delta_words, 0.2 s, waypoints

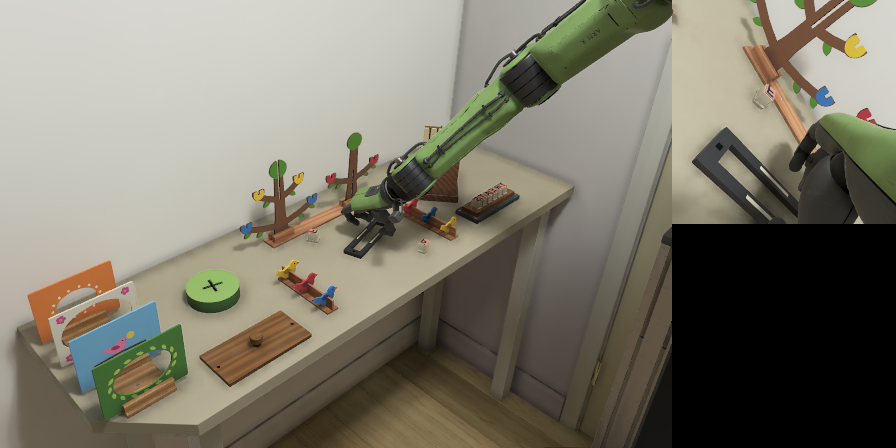R 88 795 1223, 12 95 29, -87 -3 49, 31, tips 16 15 108, 16 79 108, 7 43 75, -10 40 66. Base. Camera 818, 1 54 84, 100 -2 0

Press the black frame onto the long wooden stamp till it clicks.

R up 2 away 2 tipaway 0t500500500i500500500m500500500r500500500 B500500500
